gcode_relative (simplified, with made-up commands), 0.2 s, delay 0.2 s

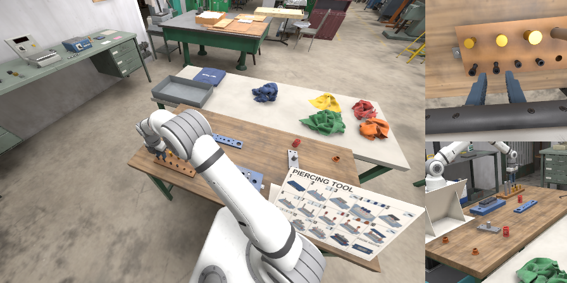R 263 627 90, 0 -2 -100, 5 -100 2, 29. Base. Camera -8 182 766, 56 26 -79, 42 -91 0

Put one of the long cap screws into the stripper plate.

G91 G1 X0.0 Y0.2 Z-7.1
